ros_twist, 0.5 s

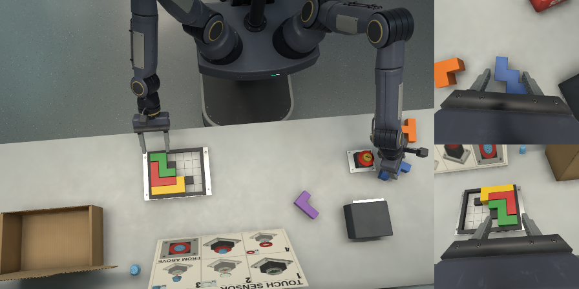R 464 -391 85, 74 0 -67, -1 -100 -1, 65. L 582 414 37, 27 47 -84, 87 -50 0, 70. Base. Camera 767 -213 1309, -24 2 -97, 9 100 0

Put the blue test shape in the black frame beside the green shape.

right_twist: {linear: {x: 0.000, y: 0.000, z: 0.000}, angular: {x: 0.00, y: 0.00, z: 0.00}}
right_gripper: {position: 0.065}
left_twist: {linear: {x: 0.001, y: 0.002, z: -0.008}, angular: {x: 0.00, y: 0.00, z: 0.00}}
left_gripper: {position: 0.030}
cmd_vel: {linear: {x: 0.000, y: 0.000}, angular: {z: 0.000}}
